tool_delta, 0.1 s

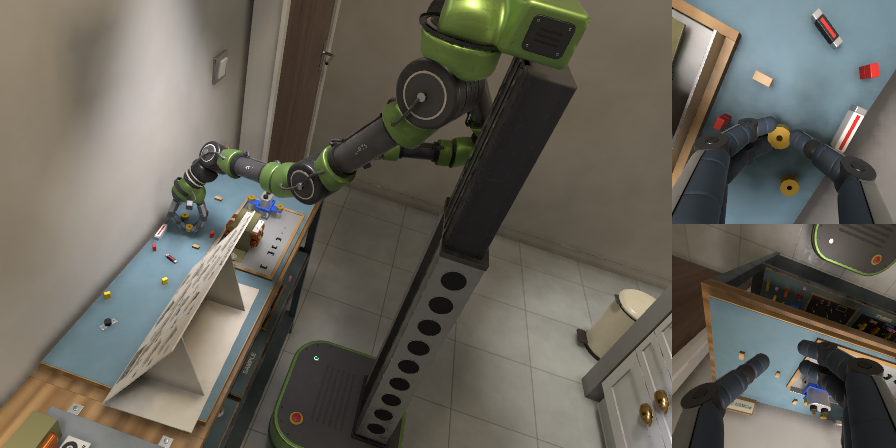R 165 879 1312, -33 94 9, 15 14 -98, 29, tips 0 -24 145, 12 22 146, -12 22 147. L -230 968 1082, 2 99 -14, -99 0 -14, 13, tips 0 13 144, 12 -15 146, -12 -18 145. Base. Camera 1021, 13 62 77, 98 -21 0

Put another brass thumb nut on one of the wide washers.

R500500500500500500501t500500500i500501501m500501501 L527484464500502516487t500483492i500518493m500512496 B500500500
